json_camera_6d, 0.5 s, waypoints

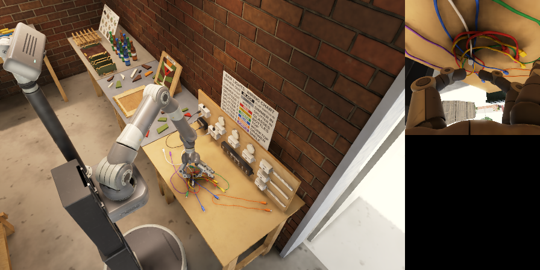R -60 262 1625, 8 93 35, 99 -6 -8, 24, tips 0 -25 158, 30 125 156, 0 22 160, -30 125 157. Base. Camera 2280, 0 -67 -74
{"arm": {"position": [-0.060, 0.262, 1.625], "rotation": [0.057, -0.352, 0.934, 0.995, -0.058, -0.082], "gripper": 0.024, "thumb": [0.000, -0.025, 0.158], "index": [0.030, 0.125, 0.156], "middle": [0.000, 0.022, 0.160], "ring": [-0.030, 0.125, 0.157]}, "base": [0.000, 0.000, 0.000]}

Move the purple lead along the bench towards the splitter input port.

{"arm": {"position": [-0.112, 0.195, 1.623], "rotation": [-0.112, -0.428, 0.897, 0.986, -0.159, 0.047], "gripper": 0.024, "thumb": [0.000, -0.025, 0.158], "index": [0.030, 0.126, 0.156], "middle": [0.000, 0.023, 0.160], "ring": [-0.030, 0.125, 0.157]}, "base": [0.000, 0.000, 0.000]}
